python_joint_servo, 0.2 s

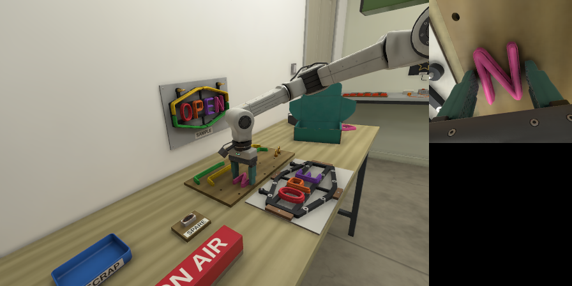R joints 34 76 -106 88 -104 74 -31, 785 114 15, 0 0 -100, 100 -1 0, 65. Torso joints 511. Base. Camera 391 653 396, 66 -67 -33, -73 -68 -9
arm.servo_j([0.588, 1.328, -1.859, 1.542, -1.811, 1.285, -0.538])
arm.gripper.move(0.065)
torso.move(0.511)
base.move(0.000, 0.000, 0.000)

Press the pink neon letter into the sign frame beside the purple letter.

arm.servo_j([0.589, 1.328, -1.859, 1.543, -1.811, 1.285, -0.537])
arm.gripper.move(0.028)
